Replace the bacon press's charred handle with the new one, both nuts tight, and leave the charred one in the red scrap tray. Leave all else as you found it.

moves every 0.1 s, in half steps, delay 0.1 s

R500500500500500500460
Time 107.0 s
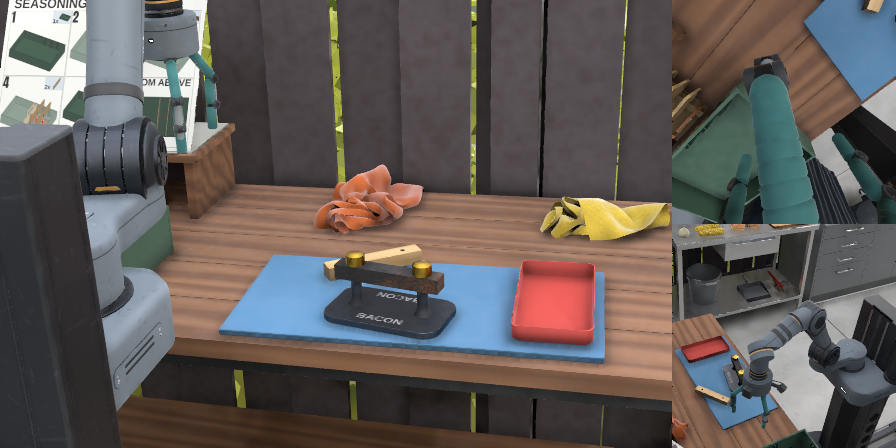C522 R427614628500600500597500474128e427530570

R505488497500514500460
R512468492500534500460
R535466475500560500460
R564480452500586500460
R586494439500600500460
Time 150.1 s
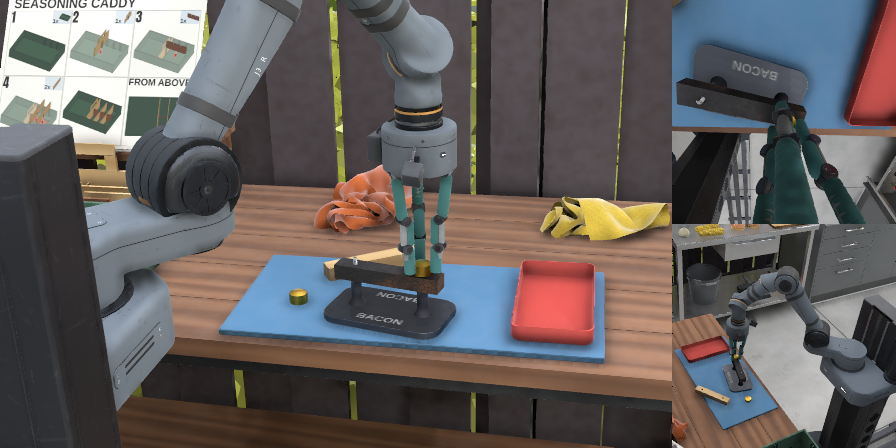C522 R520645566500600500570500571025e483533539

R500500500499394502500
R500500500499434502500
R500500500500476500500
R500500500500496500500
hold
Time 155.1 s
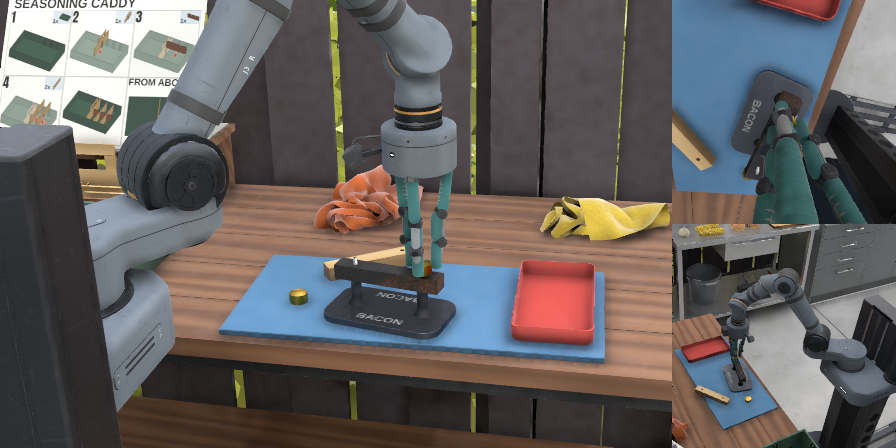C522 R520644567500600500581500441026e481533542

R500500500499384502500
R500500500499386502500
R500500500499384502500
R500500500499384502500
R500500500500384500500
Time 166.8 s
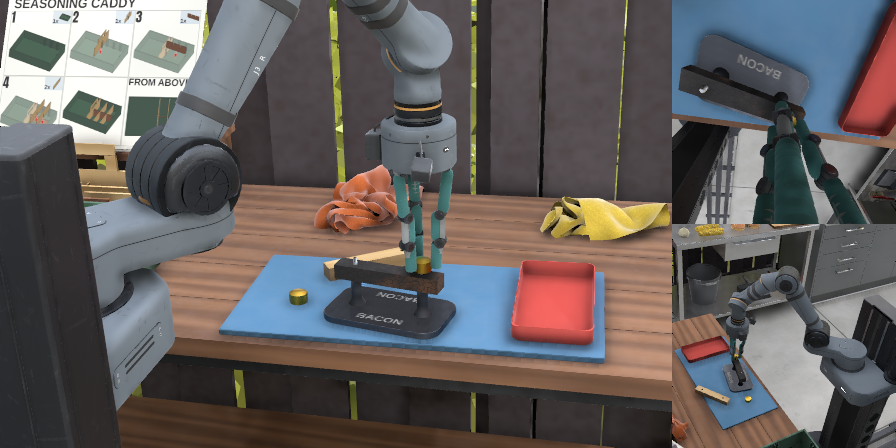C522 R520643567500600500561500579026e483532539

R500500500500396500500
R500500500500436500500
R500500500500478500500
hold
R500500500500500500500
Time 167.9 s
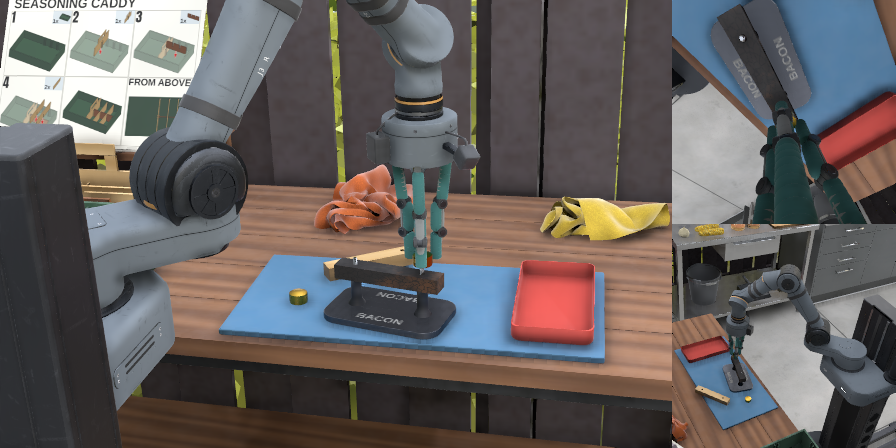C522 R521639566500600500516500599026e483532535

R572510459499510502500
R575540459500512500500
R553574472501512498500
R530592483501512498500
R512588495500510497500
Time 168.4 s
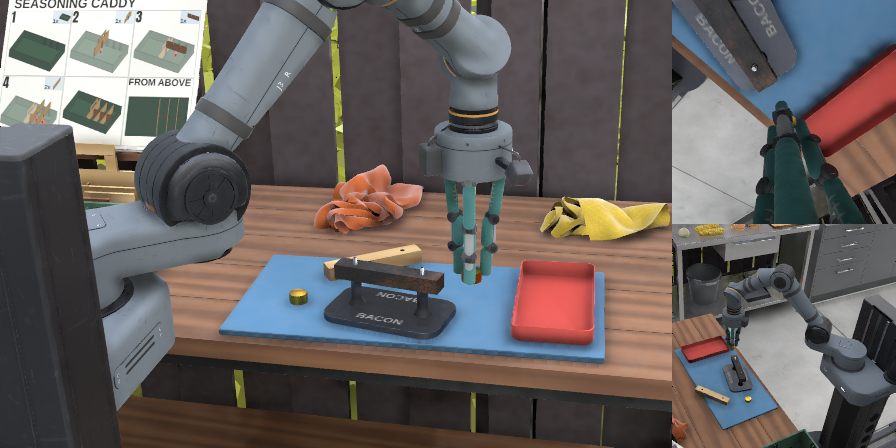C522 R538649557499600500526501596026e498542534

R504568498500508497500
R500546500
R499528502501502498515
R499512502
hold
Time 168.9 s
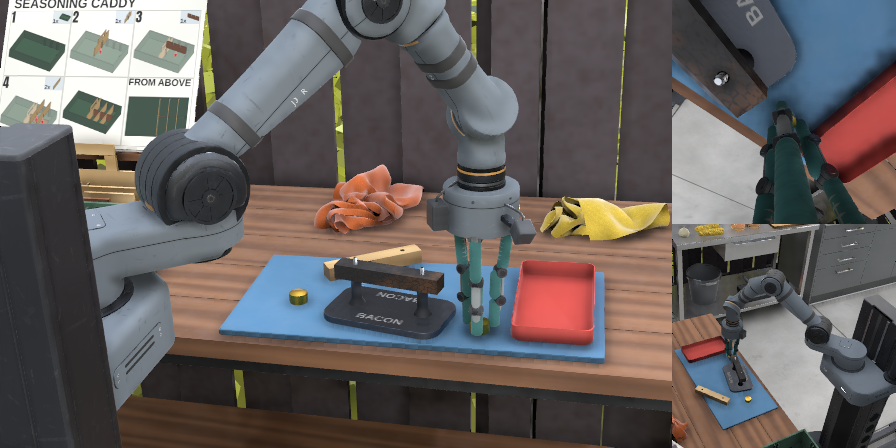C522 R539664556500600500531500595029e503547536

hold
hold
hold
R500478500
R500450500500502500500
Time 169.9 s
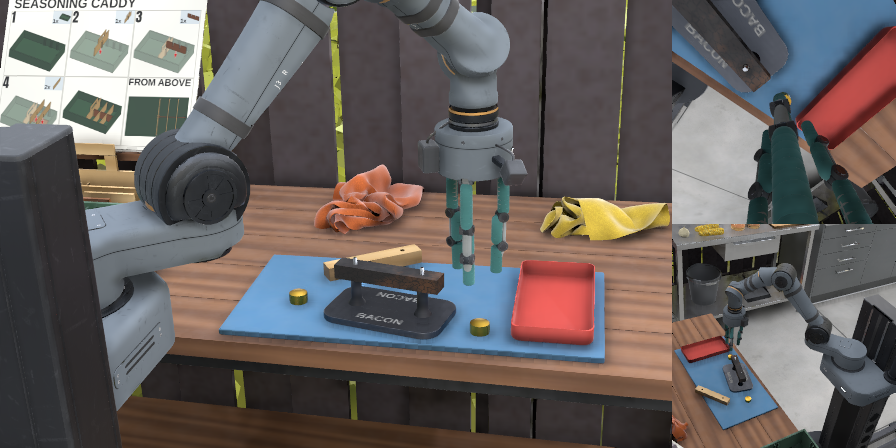C522 R534638559501600501537499593053e490534533

R412488554499508502500
R407508557499508502500
R412512554499508502500
R434510541
R455506528502502501500
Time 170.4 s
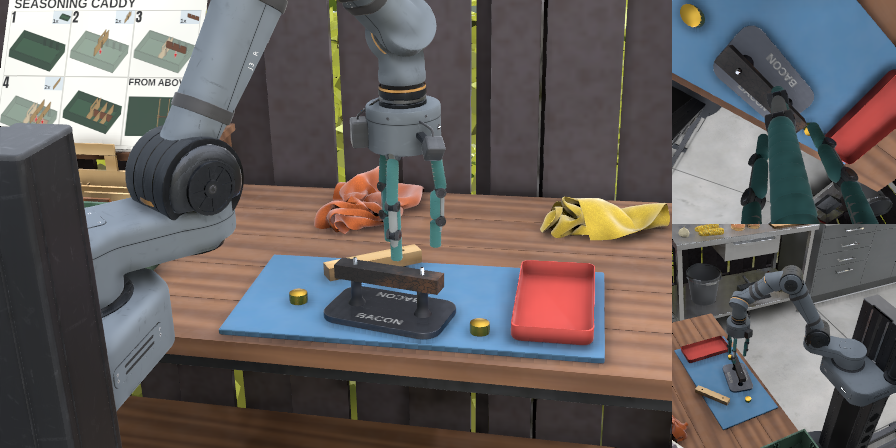C522 R512638572501600500543500590064e476530540

R478504513502502501500
hold
hold
hold
R500514500500500500496
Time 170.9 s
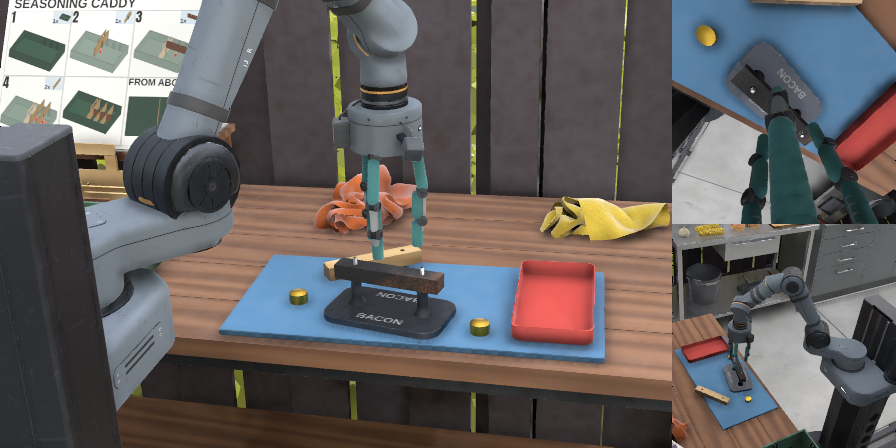C522 R509639574500600500544500590064e475529541

R499530502
R500542503
R500544500
R500534500
R500522500
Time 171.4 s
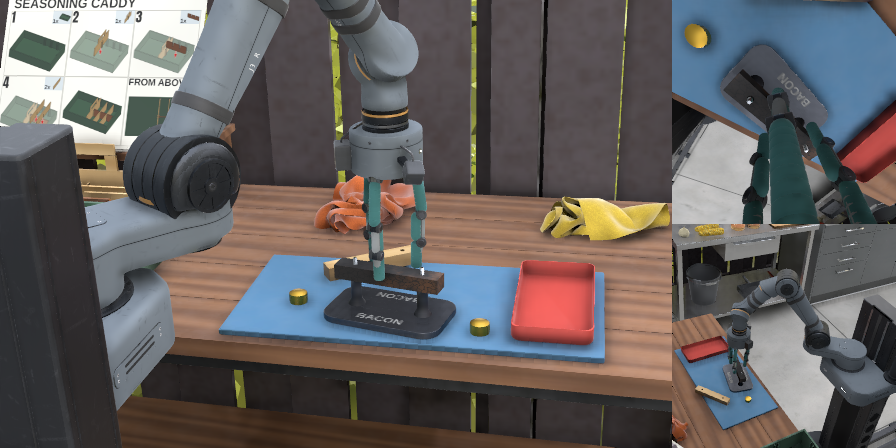C522 R509649574500600500544500590060e479533545

R500512500
hold
hold
R498498499500502500477
R500500500
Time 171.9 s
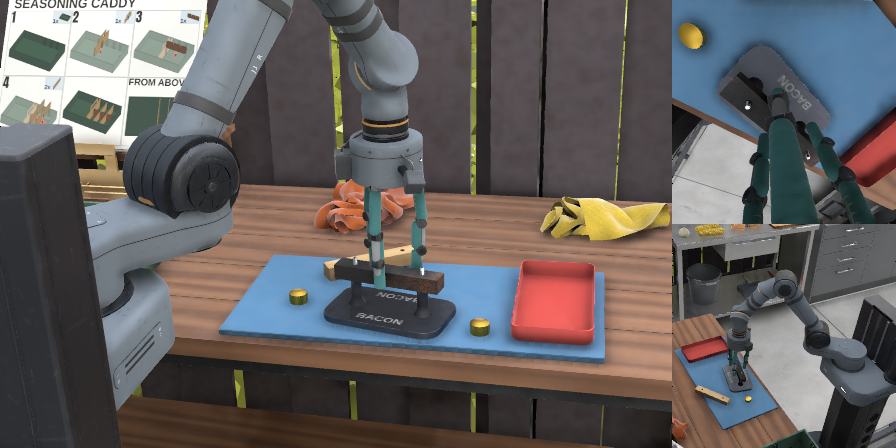C522 R509650574500600500544500590058e479533546

hold
hold
hold
hold
hold
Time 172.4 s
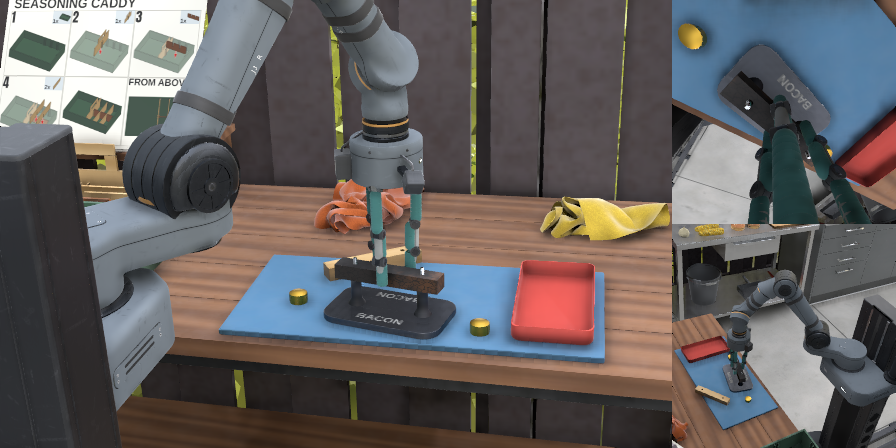C522 R509650574500600500545500590041e479533546

R499500502500500500495
hold
hold
R500500500
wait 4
R500484500
R500468500
R500460500
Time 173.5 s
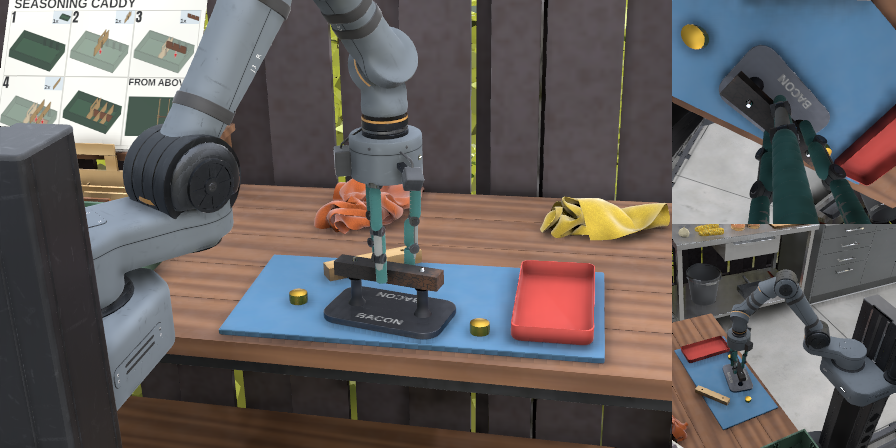C522 R509647574500600500544500590041e478532544

R503460500500502500500
R523460498500516500500
R547462498500532500500
R576474494500546500500
R601486492501556498500
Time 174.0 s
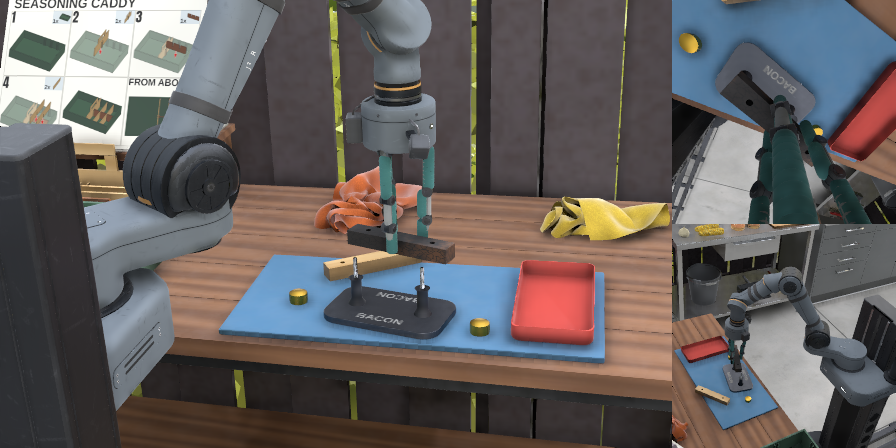C522 R518637574500600500563500578041e480532541

R613492491503560497500
R614492489503560497500
R614492489501558496500
R614494492501558496500
R607508494504556495500
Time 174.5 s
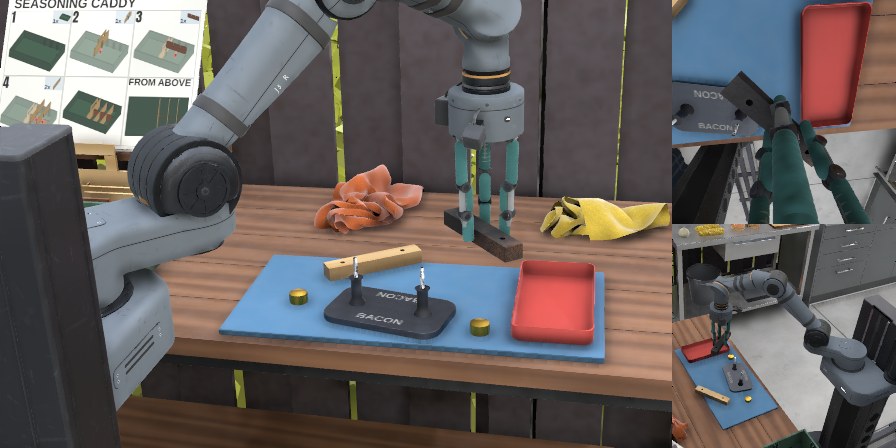C522 R549635571501600500595499532041e499546542

R600522493504554495500
R580546495504552495500
R561572497504552495500
R538574501501544496500
R519556506501530496500
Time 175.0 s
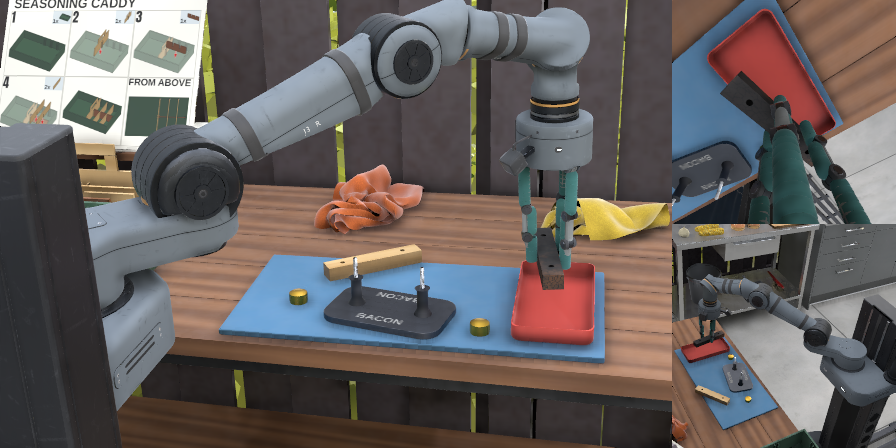C522 R567649569502600501599498484041e513570543

R506532505503518497500
hold
R502500501
hold
hold
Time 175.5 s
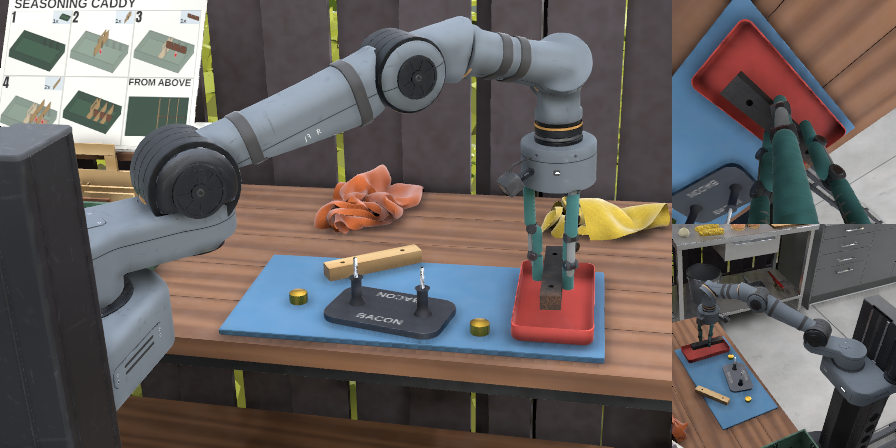C522 R568653570504600502597497476041e513571543

R496510499
R493522496
R494528498499500502500
R496530499
R497526500
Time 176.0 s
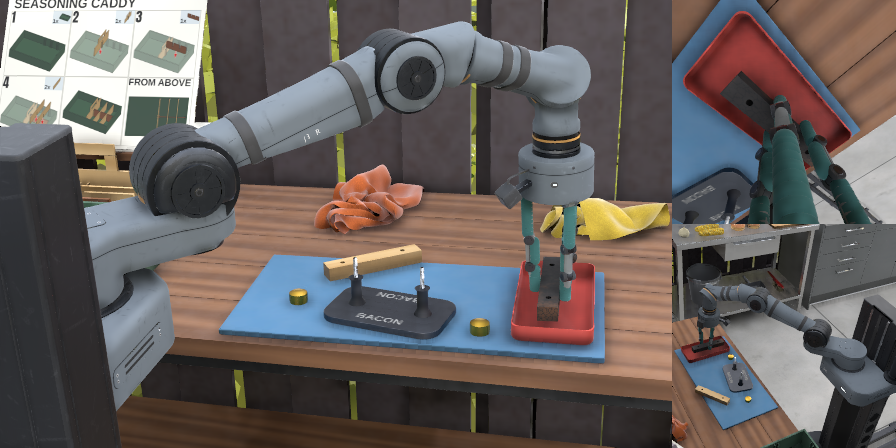C522 R567659569503600502597498476041e513572544

R500520500500500500513
R500510500
hold
R500500500
hold
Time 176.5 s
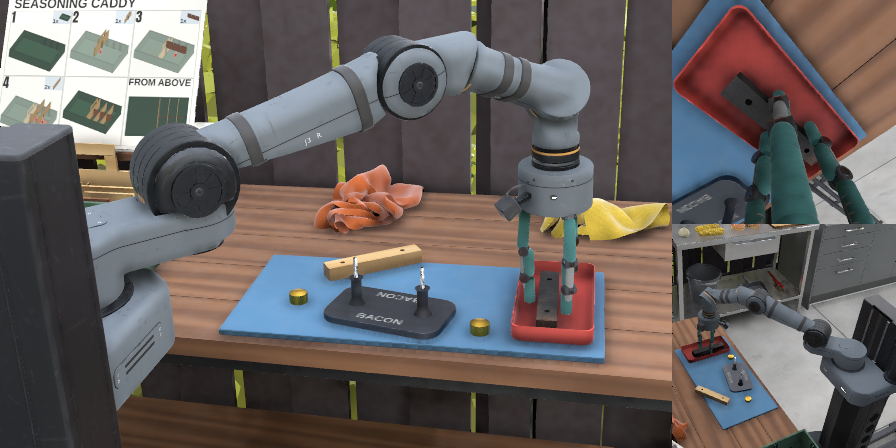C522 R567661569503600502597498476054e513573544

hold
R500478500
R495454503500502500506
R470450519500516500500
R442462540500530500500
R419480558499538502500
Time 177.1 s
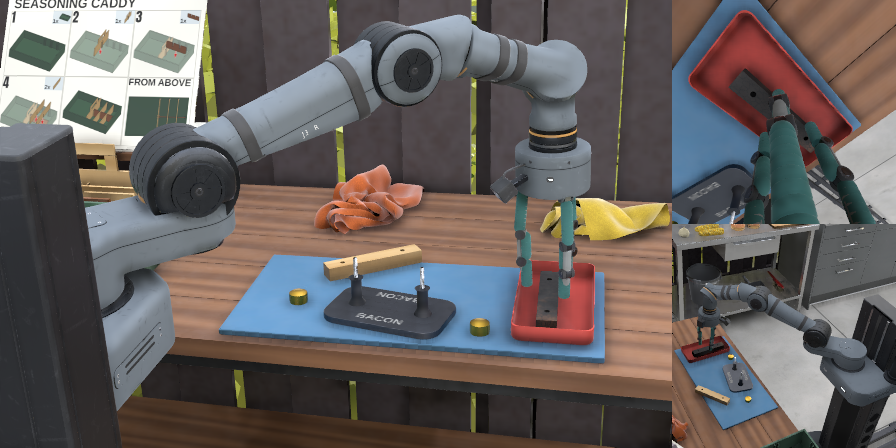C522 R563653572503600502595498468060e507563547

R407494563500540503500
R406502564500542503500
R407502563500542503500
R406502564499540504500
R406500564497540503500
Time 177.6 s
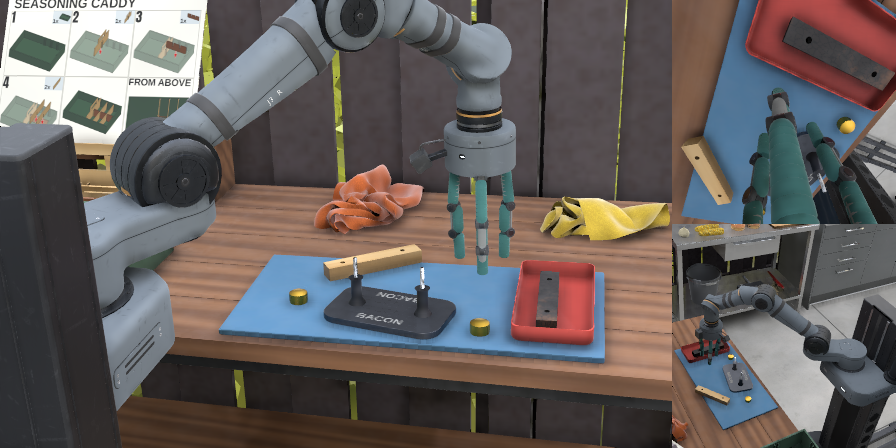C522 R538652589502600501576499435060e491552559

R406500564499542502500
R406502564499542502500
R408502561500540503500
R418502556500536503500
R437500543499528502500
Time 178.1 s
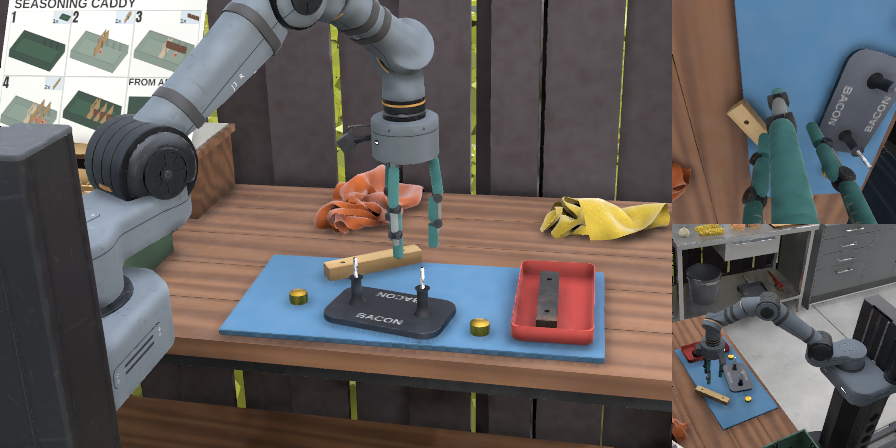C522 R513652606500600500545500411060e474549571

R456500531500520500500
R479500516
hold
R501500498
hold
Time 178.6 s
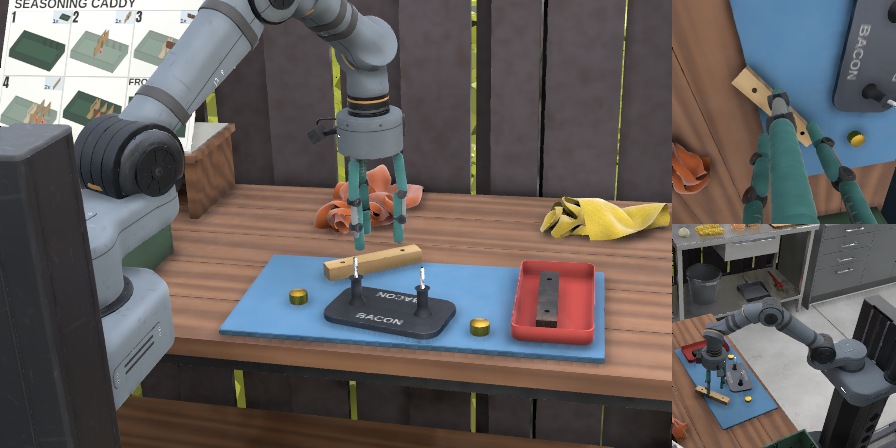C522 R504652612500600500534500406060e470549574

R500502500
R500516500
R500530500
R500540500
R500542500500498500500
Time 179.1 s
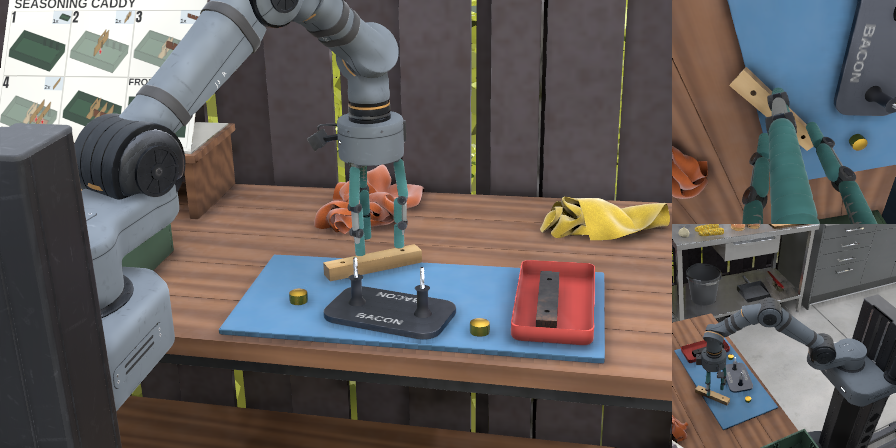C522 R504657612500600500534500406060e471551575

R498536499
R498524499
R500512500
hold
hold
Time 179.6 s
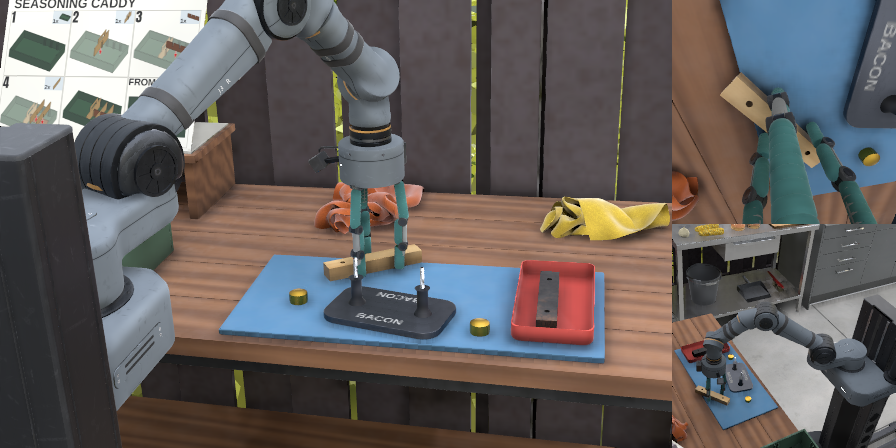C522 R504664611500600500535500406060e472554576

R500498500500500500477
hold
R500500500
hold
hold
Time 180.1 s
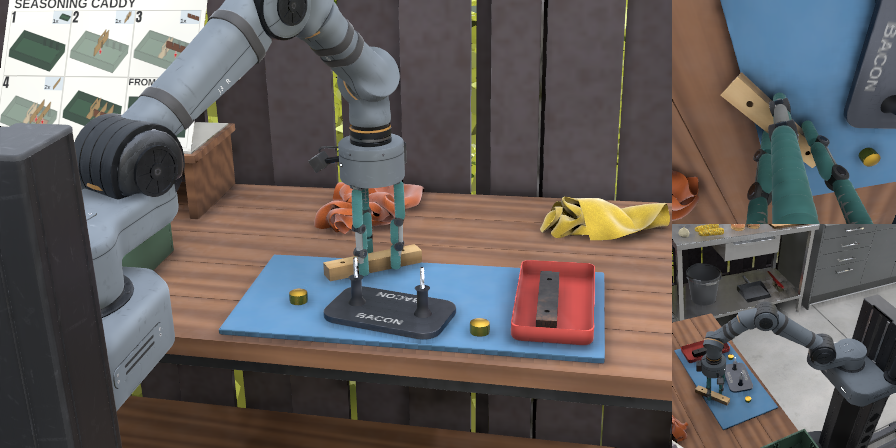C522 R504663611500600500535500406042e472554576

hold
hold
R500502500500500500495
hold
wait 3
R500482500500504500500
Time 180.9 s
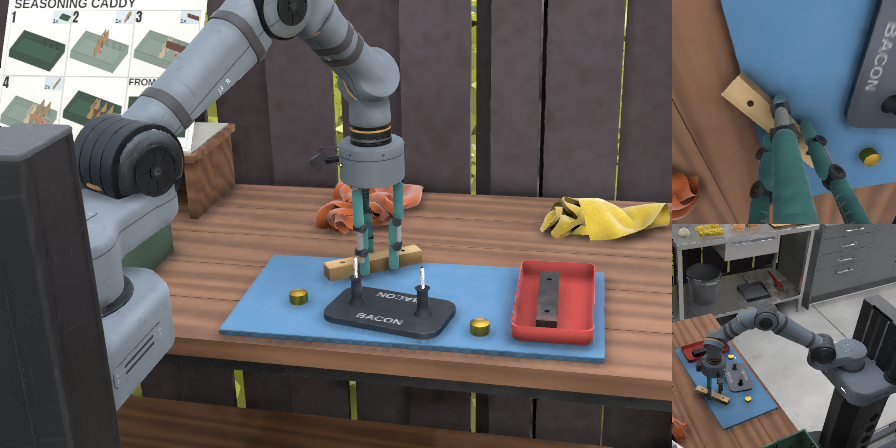C522 R504663611500600500535500406041e472554576

R500458497500510500500
R501432493500520500500
R500414484499532502500
R500410466499538502500
R500418445499540502500
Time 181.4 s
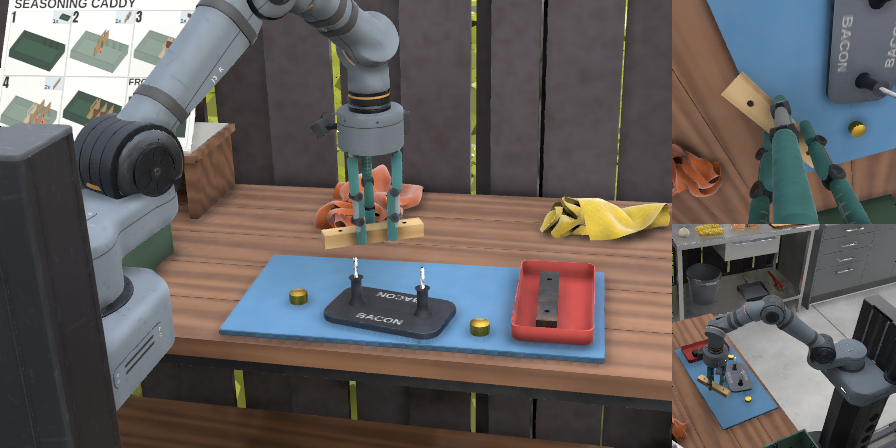C522 R505645608500600501514501401041e468544570

R500438423499540502500
R500462408497540500500
R500484398497540500500
R500500395497538500500
R499512399499538502500
